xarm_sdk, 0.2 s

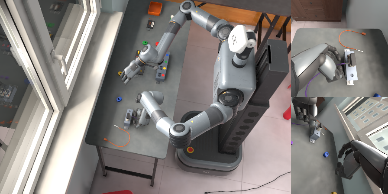R 613 -11 96, 38 7 -92, 51 82 27, 5, tips 18 31 107, 25 62 109, 6 44 75, -13 40 67. L 537 184 23, 56 -29 -77, 18 -87 46, 7, tips 17 -30 107, 25 -63 109, 6 -44 75, -13 -40 67. Base. Camera 426 1022 1776, 3 -49 -87, -99 -12 3
right.set_servo_cartesian([613.0, -11.4, 95.5, 163.7, 15.8, 143.3])
right.set_gripper_position(46)
right.move_thumb(17.5, 30.9, 107.4)
right.move_index(25.3, 61.6, 108.9)
right.move_middle(5.6, 43.7, 74.8)
right.move_ring(-13.1, 40.3, 66.7)
left.set_servo_cartesian([536.5, 184.3, 22.5, 149.0, -25.9, 26.4])
left.set_gripper_position(59)
left.move_thumb(17.3, -30.1, 107.4)
left.move_index(25.4, -62.5, 109.1)
left.move_middle(5.6, -43.9, 75.1)
left.move_ring(-13.1, -40.4, 66.9)
base.move(0.0, 0.0, 0.0)

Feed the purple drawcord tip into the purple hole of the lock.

right.set_servo_cartesian([612.9, -11.5, 95.6, 163.7, 15.8, 143.3])
right.set_gripper_position(47)
right.move_thumb(17.4, 30.9, 107.4)
right.move_index(25.2, 61.8, 109.0)
right.move_middle(5.6, 43.7, 75.4)
right.move_ring(-13.1, 40.0, 67.3)
left.set_servo_cartesian([536.6, 184.3, 22.3, 149.2, -25.8, 26.2])
left.set_gripper_position(37)
left.move_thumb(17.3, -32.1, 107.3)
left.move_index(25.4, -59.5, 109.1)
left.move_middle(5.6, -43.9, 75.2)
left.move_ring(-13.3, -40.3, 66.2)
base.move(0.1, 0.0, 0.0)
